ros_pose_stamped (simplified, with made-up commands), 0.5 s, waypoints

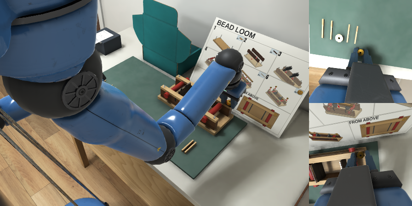R 642 -204 97, 34 1 -94, 2 -100 0, 30. L 394 212 27, 34 0 -94, -1 -100 0, 18. Base. Camera -16 -481 734, 51 51 -69, 70 -72 -1
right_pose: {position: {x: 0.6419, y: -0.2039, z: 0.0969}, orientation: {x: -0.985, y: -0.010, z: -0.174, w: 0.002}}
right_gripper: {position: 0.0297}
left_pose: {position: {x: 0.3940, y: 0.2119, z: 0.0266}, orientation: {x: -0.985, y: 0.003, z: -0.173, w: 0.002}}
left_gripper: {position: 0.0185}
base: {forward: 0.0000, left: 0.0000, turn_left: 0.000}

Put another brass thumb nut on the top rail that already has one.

right_pose: {position: {x: 0.6085, y: -0.1947, z: 0.1307}, orientation: {x: -0.984, y: 0.022, z: -0.176, w: -0.010}}
right_gripper: {position: 0.0327}
left_pose: {position: {x: 0.4213, y: 0.1923, z: 0.0588}, orientation: {x: -0.985, y: 0.021, z: -0.174, w: -0.001}}
left_gripper: {position: 0.0000}
base: {forward: 0.0000, left: 0.0002, turn_left: 0.000}
